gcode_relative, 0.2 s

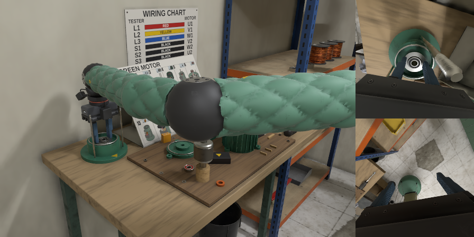R 686 -276 1133, 0 0 -100, 0 -100 0, 110. L 632 945 860, 0 0 -100, 49 -87 0, 43. Base. Camera -301 958 1296, 89 -27 -38, -29 -96 0

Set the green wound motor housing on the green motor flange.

T2 G91 G1 X0.7 Y0.1 Z23.6
